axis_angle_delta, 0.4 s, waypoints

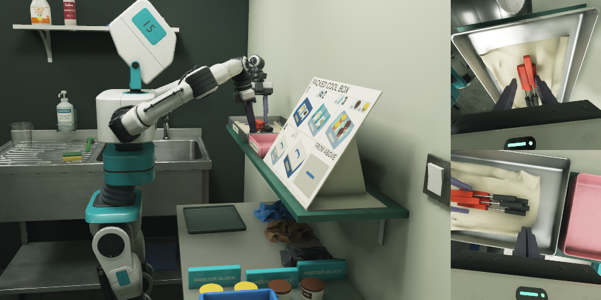R 522 -81 357, 26 7 -96, 2 -100 -7, 2. L 582 94 361, 0 -34 -94, 100 -1 0, 50. Base. Camera 178 -1683 673, 14 96 -24, 99 -14 1

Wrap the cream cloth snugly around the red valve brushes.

right position: 0.0 0.0 0.0; gripper: 0.0
left position: 0.1 0.5 2.2; rotation: 0.73 -0.03 -0.68 3.9
base: 0.0 0.0 0.0
